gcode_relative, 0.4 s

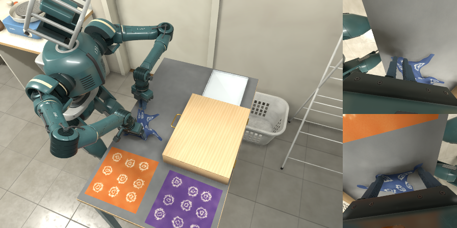R 341 -101 15, -1 21 -98, -100 -5 0, 94. L 305 64 32, -5 -16 -99, 96 -28 0, 16. Base. Camera 827 -661 1091, -27 55 -79, 92 38 -5

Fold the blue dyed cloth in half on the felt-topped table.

T1 G91 G1 X0.0 Y0.0 Z0.0 A0.0 B0.0 C0.0 S95.0
T2 G91 G1 X-2.9 Y-1.1 Z-0.3 A0.1 B0.1 C-1.5 S15.6
